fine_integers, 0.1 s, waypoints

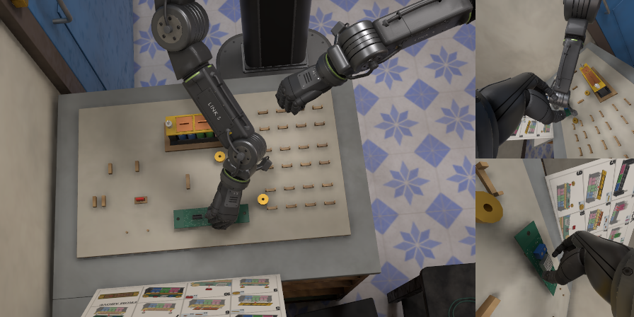R 640 -208 39, 0 -57 -82, 100 0 -1, 20, tips 13 16 105, 13 62 105, 5 36 62, -9 34 55, -18 32 50. L 484 -20 283, 12 -13 -98, -16 98 -15, 13, tips 12 -21 105, 13 -57 105, 6 -37 62, -8 -34 55, -18 -32 50. Base. Camera 961 -103 1364, -32 -3 -95, 7 100 -6
63998,-20786,3902,18749,18839,-5883,2006,1299,1648,10481,1285,6204,10535,535,3623,6226,-862,3426,5494,-1813,3242,4985,48377,-2047,28278,-2594,30099,-2152,1335,1243,-2098,10491,1260,-5732,10511,565,-3655,6197,-804,-3413,5536,-1756,-3247,5032,0,0,0

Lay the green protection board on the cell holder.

64041,-20763,3508,18711,18812,-5857,1999,1304,1640,10479,1278,6060,10530,527,3657,6145,-868,3421,5400,-1789,3235,4980,48359,-2009,28284,-2593,30099,-2147,1381,1258,-2114,10500,1258,-5778,10521,562,-3664,6215,-807,-3423,5483,-1737,-3248,5046,7,54,6
